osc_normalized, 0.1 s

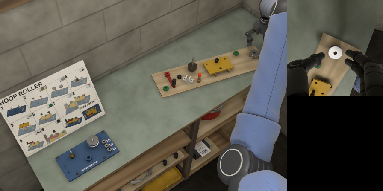R -257 -1131 76, 1 1 -100, -64 77 0, 61, tips 0 -43 177, 15 41 178, -15 41 178. Base. Camera 376 228 1407, 0 -62 -79, -100 2 -2

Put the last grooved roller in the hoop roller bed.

[-0.001, -0.001, -0.005, 0.000, 0.000, 0.000, 0.19, 0.000, 0.000, 0.000, 0.000, 0.000, 0.000, 0.000, 0.000, 0.000, 0.000, 0.000, 0.000]
